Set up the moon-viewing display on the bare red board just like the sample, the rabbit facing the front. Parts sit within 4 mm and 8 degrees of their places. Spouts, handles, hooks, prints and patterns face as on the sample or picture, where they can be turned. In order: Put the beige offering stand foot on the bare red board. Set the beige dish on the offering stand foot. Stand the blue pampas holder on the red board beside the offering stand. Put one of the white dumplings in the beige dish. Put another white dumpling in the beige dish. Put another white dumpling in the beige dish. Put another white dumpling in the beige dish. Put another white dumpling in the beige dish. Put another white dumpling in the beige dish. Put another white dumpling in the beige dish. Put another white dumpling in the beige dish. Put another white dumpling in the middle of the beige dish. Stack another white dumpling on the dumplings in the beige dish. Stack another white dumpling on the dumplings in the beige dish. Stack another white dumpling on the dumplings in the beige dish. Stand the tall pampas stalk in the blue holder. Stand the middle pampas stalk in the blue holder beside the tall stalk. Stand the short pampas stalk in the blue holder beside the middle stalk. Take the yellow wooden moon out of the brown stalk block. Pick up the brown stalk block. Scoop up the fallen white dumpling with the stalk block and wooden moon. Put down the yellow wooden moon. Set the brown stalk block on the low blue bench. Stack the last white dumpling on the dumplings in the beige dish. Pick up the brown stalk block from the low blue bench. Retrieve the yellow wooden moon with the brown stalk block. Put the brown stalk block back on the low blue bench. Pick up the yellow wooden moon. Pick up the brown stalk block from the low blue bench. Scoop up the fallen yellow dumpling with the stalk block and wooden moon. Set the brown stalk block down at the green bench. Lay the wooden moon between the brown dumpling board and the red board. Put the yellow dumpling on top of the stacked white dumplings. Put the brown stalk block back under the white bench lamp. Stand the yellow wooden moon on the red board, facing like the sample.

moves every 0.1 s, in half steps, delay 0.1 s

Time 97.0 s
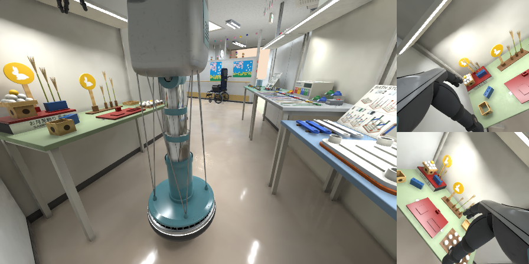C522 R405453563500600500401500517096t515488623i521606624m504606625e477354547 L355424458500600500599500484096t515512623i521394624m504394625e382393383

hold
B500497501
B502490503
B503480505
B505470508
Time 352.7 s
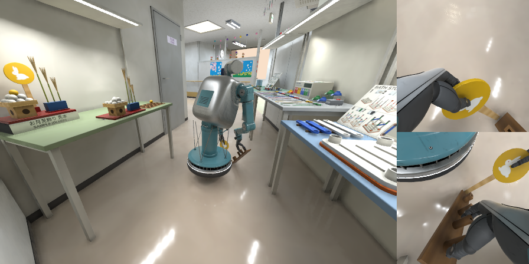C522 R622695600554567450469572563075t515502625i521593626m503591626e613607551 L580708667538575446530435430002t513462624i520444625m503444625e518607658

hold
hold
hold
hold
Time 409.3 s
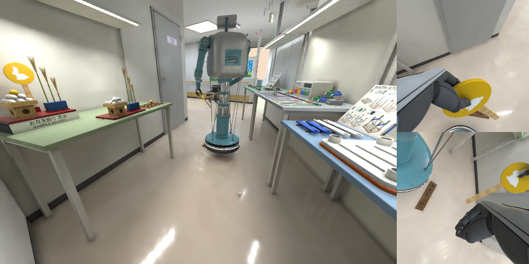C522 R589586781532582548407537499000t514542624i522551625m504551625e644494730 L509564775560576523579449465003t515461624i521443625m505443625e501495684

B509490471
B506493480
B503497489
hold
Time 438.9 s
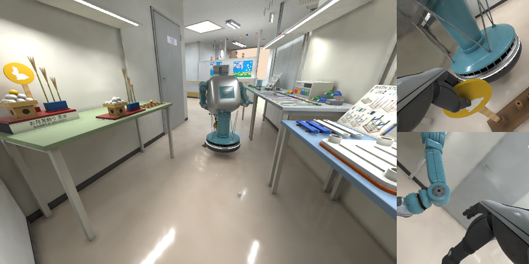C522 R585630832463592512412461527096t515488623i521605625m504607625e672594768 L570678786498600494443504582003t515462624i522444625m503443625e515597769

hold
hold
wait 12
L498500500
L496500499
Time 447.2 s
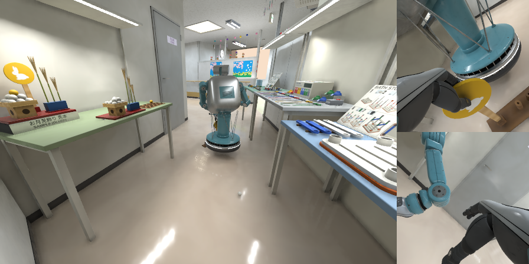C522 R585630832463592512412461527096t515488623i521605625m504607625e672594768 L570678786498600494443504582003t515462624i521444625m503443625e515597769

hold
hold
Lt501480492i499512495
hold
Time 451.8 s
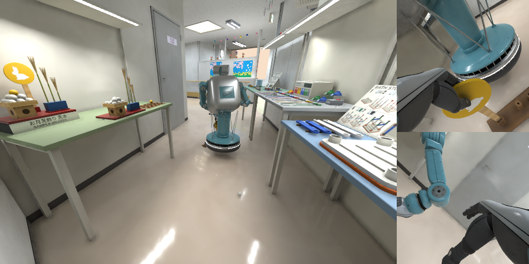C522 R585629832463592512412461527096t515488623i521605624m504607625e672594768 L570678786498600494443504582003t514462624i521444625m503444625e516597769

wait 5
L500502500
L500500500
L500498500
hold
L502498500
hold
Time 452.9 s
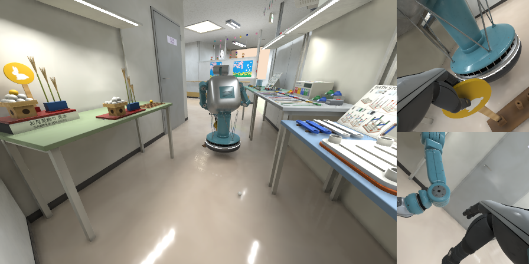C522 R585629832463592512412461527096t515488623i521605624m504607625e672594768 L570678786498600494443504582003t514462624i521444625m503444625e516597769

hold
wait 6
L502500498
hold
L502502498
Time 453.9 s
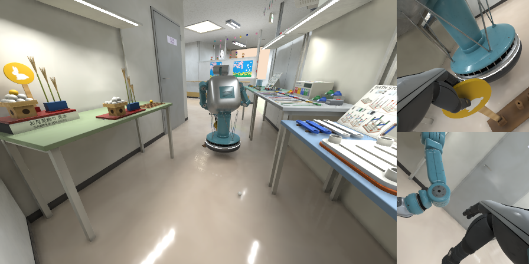C522 R585629832463592512412461527096t515488623i521605624m504607625e672594768 L570678786498600494443504582003t514462624i521444625m503444625e516597769

hold
L500502500
L500504500
hold
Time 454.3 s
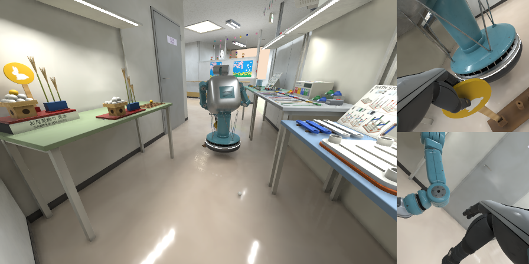C522 R585629832463592512412461527096t515488623i521605625m504607625e672594768 L570678786498600494443504582003t514462624i521444625m503444625e516597769

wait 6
L498502500
L498500500
L496498499t501480492m501508496
hold
L498498502
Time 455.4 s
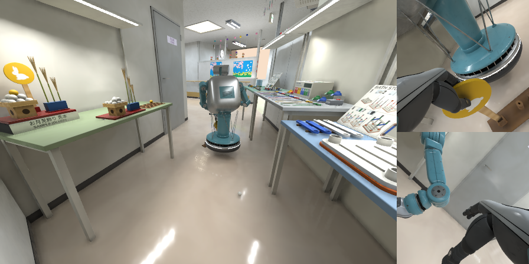C522 R585630832463592512412461527096t515488623i521605625m504607625e672594768 L570678786498600494443504582003t514462624i521444625m503444625e516597769

L498498502
L495500503
L496500501
hold
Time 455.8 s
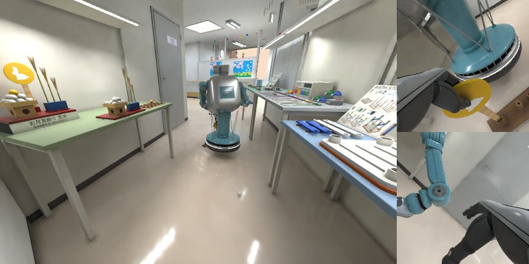C522 R585629832463592512412461527096t515488623i521605625m504607625e672594768 L570678786498600494443504582003t514462624i521444625m504444625e515597769

L498500502
L498500502
hold
hold
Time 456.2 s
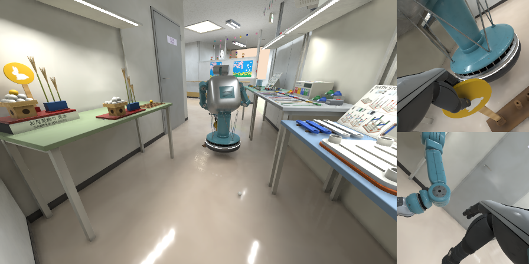C522 R585629832463592512412461527096t515488623i521605624m504607625e672594768 L569678786498600494443504582003t514462624i521444625m504444625e515597769

hold
hold
hold
hold
hold
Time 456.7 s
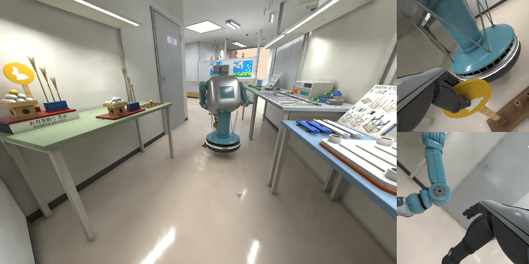C522 R585630832463592512412461527096t515488623i521605624m504607625e672594768 L569678787498600494443504582003t514462624i521444625m504444625e515597769

hold
L502500500
L502502500
L502502500
L500502500
L500504500
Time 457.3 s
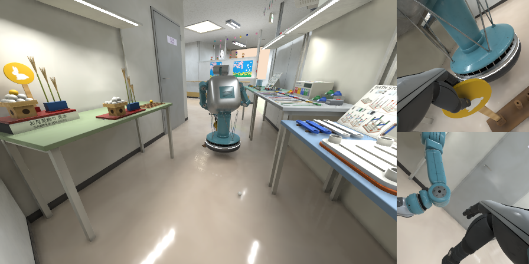C522 R585629832463592512412461527096t515488623i521605624m504607625e672594768 L569678787498600494443504582003t514462624i521444625m504444625e516597769

hold
hold
hold
hold
Lt502480492i499512495
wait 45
L498500498
L498498500
hold
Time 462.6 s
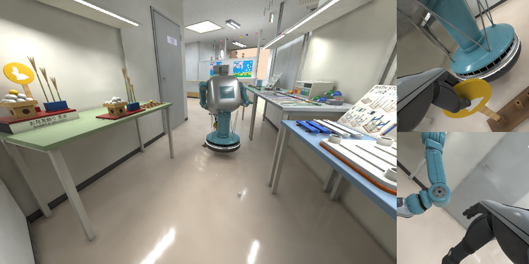C522 R585630832463592512412461527096t515488623i521605625m504607625e672594768 L569678787498600494443504582003t514462624i521444625m504444625e516597769

L498498502
L498498502
L498498502
hold
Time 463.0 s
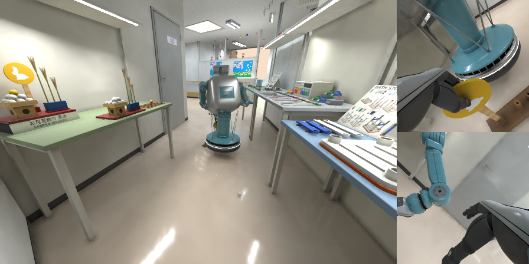C522 R585629832463592512412461527096t515488623i521605625m504607625e672594768 L569678787498600494443504582003t514462624i521444625m504444625e515597769

hold
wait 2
Lt503479492i499513495m501508497
hold
hold
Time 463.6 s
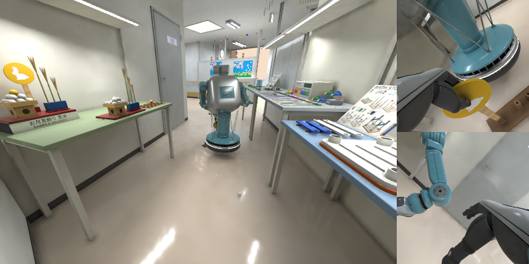C522 R585629832463592512412461527096t515488623i521605624m504607625e672594768 L569678787498600494443504582003t515462624i521444625m504443625e515597769

hold
hold
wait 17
L500500502
hold
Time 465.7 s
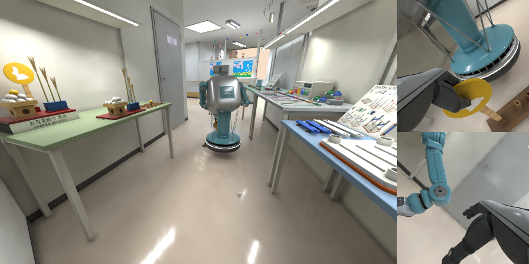C522 R585629832463592512412461527096t515488623i521605625m504607625e672594768 L569678787498600494443504582003t515462624i522444625m504443625e515597769

hold
L502500500
L504500503
hold
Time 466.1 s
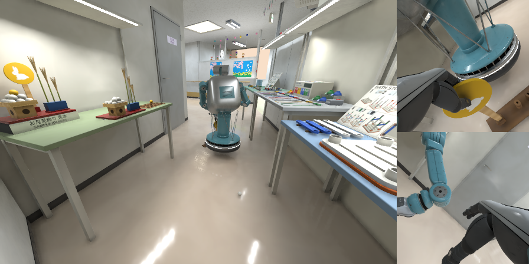C522 R585630832463592512412461527096t515488623i521605624m504607625e672594768 L569678787498600494443504582003t515462624i522444625m504443625e515596770

L502500502
L502502502
hold
L500504500e498496508
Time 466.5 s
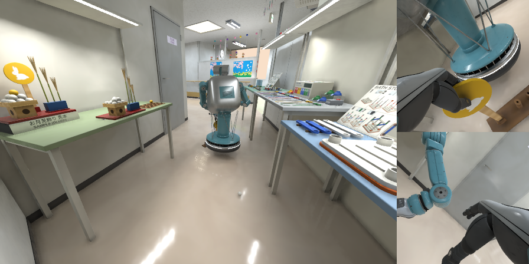C522 R585629832463592512412461527096t515488623i521605624m504607625e672594768 L569678788498600494443504582003t515462624i522444625m504443625e516596770

Le498494510
L498506500
hold
hold
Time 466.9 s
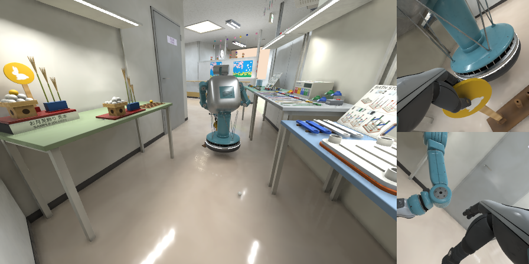C522 R585629831463592512412461527096t515488623i521605625m504607625e672594768 L570678788498600494443504582003t515462624i522444625m504443625e516595771

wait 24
L498504498
L498502498
L498500500
L500498500
L502498498
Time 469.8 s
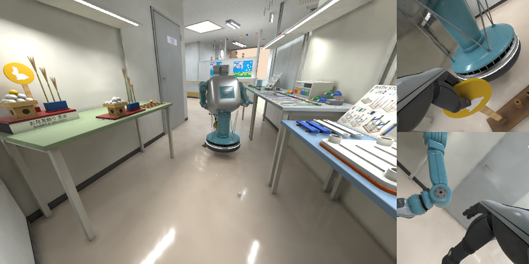C522 R585630832463592512412461527096t515488623i521605624m504607625e672594768 L569678788498600494443504582003t515462624i522444625m504443625e516595771

hold
L502498498
L502498498
L502500498
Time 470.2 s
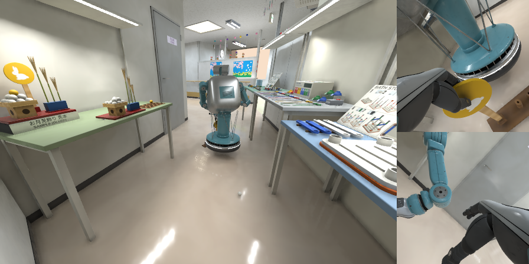C522 R585629832463592512412461527096t515488623i521605624m504607625e672594768 L570678787498600494443504582003t515462624i522444625m504443625e516595771

L502500498
hold
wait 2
Lm500509495
hold
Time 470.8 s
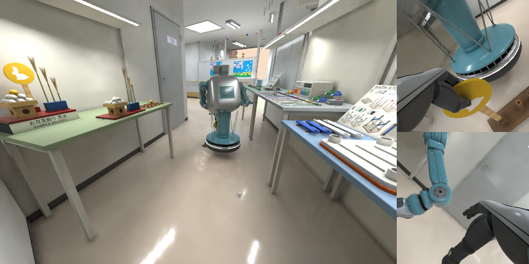C522 R585629832463592512412461527096t515488623i521605625m504607625e672594768 L570678787498600494443504582003t515462624i522444625m504443625e516595771

hold
L500502498
hold
L500502498
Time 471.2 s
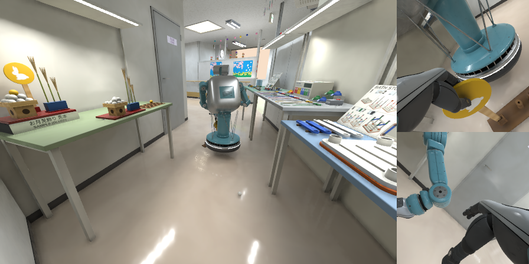C522 R585629832463592512412461527096t515488623i521605624m504607625e672594768 L570678787498600494443504582003t515462624i522444625m504444625e516595771

L500504500
hold
hold
hold
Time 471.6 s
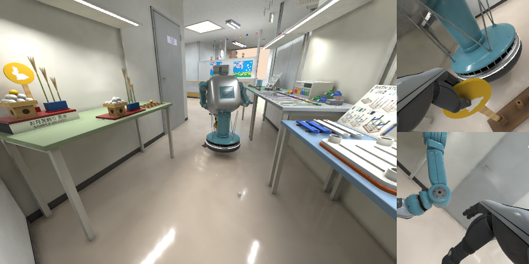C522 R585630832463592512412461527096t515488623i521605625m504607625e672594768 L570678787498600494443504582003t515462624i522444625m504444625e516595771

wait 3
L498500500
L498498500
L498498500
L496498499
hold
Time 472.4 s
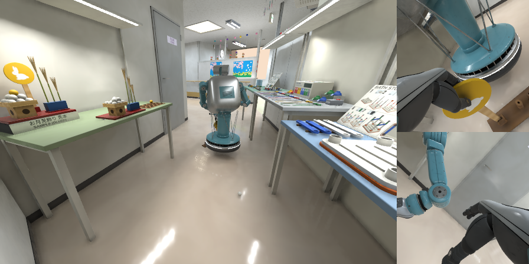C522 R585630832463592512412461527096t515488623i521605624m504607625e672594768 L570678787498600494443504582003t515462624i522444625m504444625e516596771

L494500499
hold
L496500499
L498498500
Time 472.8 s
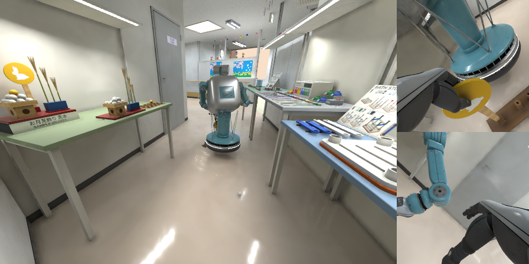C522 R585629832463592512412461527096t515488623i521605625m504607625e672594768 L569678787498600494443504582003t515462624i522444625m504444625e515596771

hold
L498500500
hold
hold
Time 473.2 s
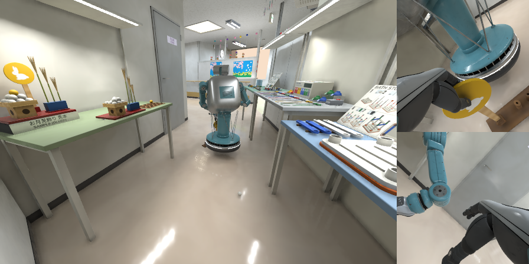C522 R585629832463592512412461527096t515488623i521605624m504607625e672594768 L569678787498600494443504582003t515462624i522444625m504444625e514596770

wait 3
L500500502
L498500502
L498502500
L500504500
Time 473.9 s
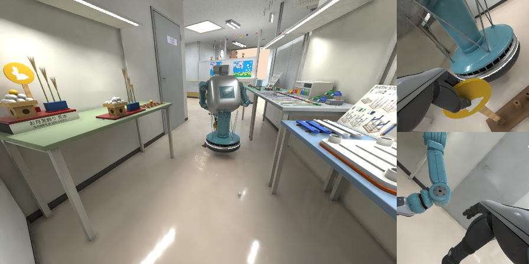C522 R585630832463592512412461527096t515488623i521605624m504607625e672594768 L568678787498600494443504582003t515462624i522444625m504444625e514596771

L500504500
L500502500
hold
Lt501479492m501508497
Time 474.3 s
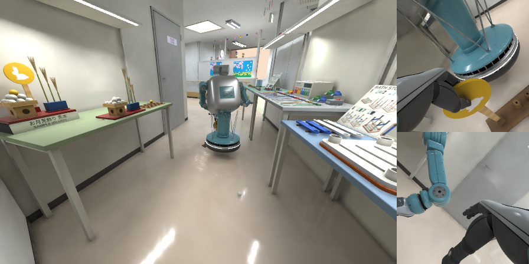C522 R585629832463592512412461527096t515488623i521605625m504607625e672594768 L568679787498600494443504582003t515462624i522444625m504444625e515596770

hold
hold
hold
L500502500
hold
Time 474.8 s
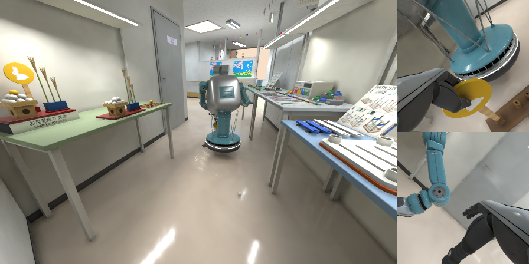C522 R585630832463592512412461527096t515488623i521605625m504607625e672594768 L568679787498600494443504582003t515462624i522444625m505443625e515596770

L500502500
L500502500
hold
hold
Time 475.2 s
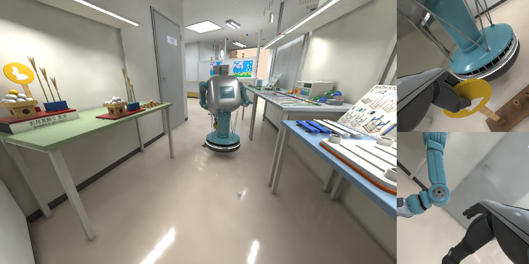C522 R585630832463592512412461527096t515488623i521605624m504607625e672594768 L568679787498600494443504582003t515462624i522444625m505444625e515596770

hold
L500500500
L500506500
L500514500
L500518500e513496507
L500518500e515494509
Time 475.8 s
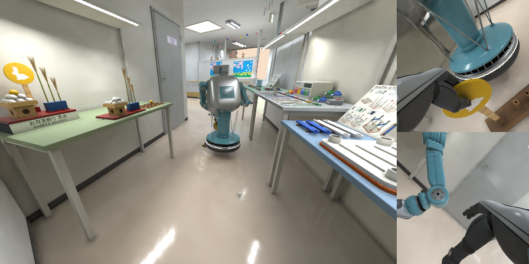C522 R585630832463592512412461527096t515488623i521605625m504607625e672594768 L568681787498600494443504582003t515462624i522444625m505444625e516596770

L500518500e517494507
L500518500e521496506
L500518502e522496504
L500516502
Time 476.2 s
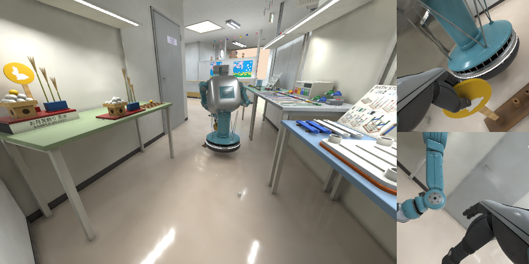C522 R585630832463592512412461527096t515488623i521605624m504607625e672594768 L568685787498600494443504582003t515462624i522444625m505444625e520595772

hold
L500502498
hold
hold
